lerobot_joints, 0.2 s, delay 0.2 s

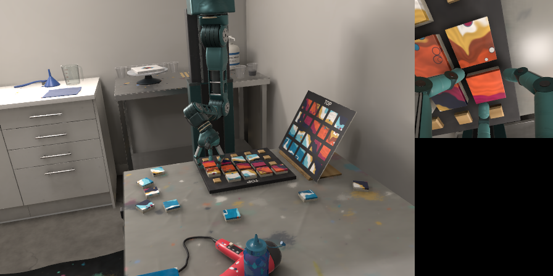R joints 37 -7 118 41 -101 108, 327 -97 39, 0 0 -100, -68 -73 0, 67, tips 0 -42 153, 36 21 152, -36 21 152. Torso joints 661. Base. Camera 1679 -319 705, -92 15 -37, 18 98 -6
{"j1.pos": 36.8, "j2.pos": -7.5, "j3.pos": 117.7, "j4.pos": 40.8, "j5.pos": -101.5, "j6.pos": 107.9, "grip.pos": 45, "thumb_x.pos": 0.0, "thumb_y.pos": -42.0, "thumb_z.pos": 152.6, "index_x.pos": 36.1, "index_y.pos": 20.9, "index_z.pos": 152.4, "middle_x.pos": -36.3, "middle_y.pos": 21.0, "middle_z.pos": 152.5, "t1.pos": 660.7, "forward.pos": 0.0, "left.pos": 0.0, "turn_left.pos": 0.0}

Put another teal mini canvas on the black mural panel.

{"j1.pos": 37.7, "j2.pos": -4.8, "j3.pos": 122.2, "j4.pos": 41.8, "j5.pos": -106.4, "j6.pos": 113.2, "grip.pos": 48, "thumb_x.pos": 0.0, "thumb_y.pos": -43.7, "thumb_z.pos": 152.6, "index_x.pos": 38.0, "index_y.pos": 21.6, "index_z.pos": 152.4, "middle_x.pos": -38.1, "middle_y.pos": 21.7, "middle_z.pos": 152.5, "t1.pos": 660.7, "forward.pos": 0.2, "left.pos": 0.0, "turn_left.pos": 0.0}
